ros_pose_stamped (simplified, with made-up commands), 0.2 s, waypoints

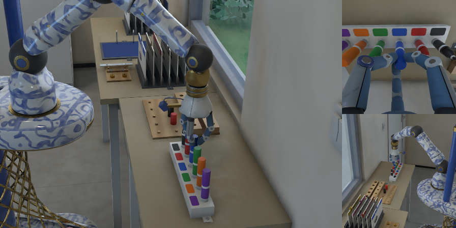R 586 -78 118, -1 0 -100, 14 99 0, 13, tips 0 -11 144, 11 11 145, -16 2 145. Base. Camera 758 -1243 867, -18 85 -49, 98 22 3
pose: {position: {x: 0.5860, y: -0.0780, z: 0.1181}, orientation: {x: -0.068, y: -0.998, z: 0.001, w: 0.003}}
gripper: {position: 0.0131}
thumb: {thumb_x: 0.0000, thumb_y: -0.0112, thumb_z: 0.1440}
index: {index_x: 0.0114, index_y: 0.0113, index_z: 0.1448}
middle: {middle_x: -0.0161, middle_y: 0.0024, middle_z: 0.1451}
base: {forward: 0.0000, left: 0.0000, turn_left: 0.000}

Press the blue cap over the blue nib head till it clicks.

pose: {position: {x: 0.5856, y: -0.0798, z: 0.1138}, orientation: {x: -0.068, y: -0.998, z: 0.001, w: 0.003}}
gripper: {position: 0.0000}
thumb: {thumb_x: 0.0000, thumb_y: -0.0122, thumb_z: 0.1440}
index: {index_x: 0.0114, index_y: 0.0103, index_z: 0.1448}
middle: {middle_x: -0.0151, middle_y: 0.0024, middle_z: 0.1451}
base: {forward: -0.0002, left: -0.0001, turn_left: 0.000}
